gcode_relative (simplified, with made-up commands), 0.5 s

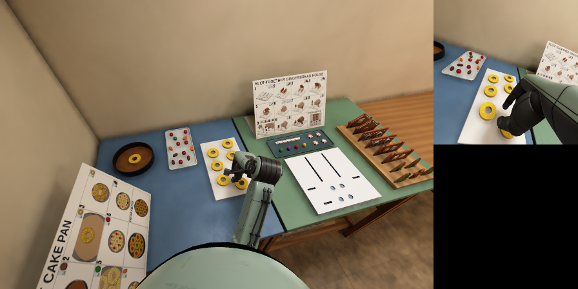R 548 -33 98, 0 23 -97, 100 3 1, 9, tips 19 36 149, 21 76 150, 8 52 90, -13 48 80. Base. Camera 108 6 766, 67 5 -74, 7 -100 0

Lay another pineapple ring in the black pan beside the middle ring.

G91 G1 X-8.7 Y-41.4 Z-30.0 A1.1 B0.1 C-2.4 S8.3
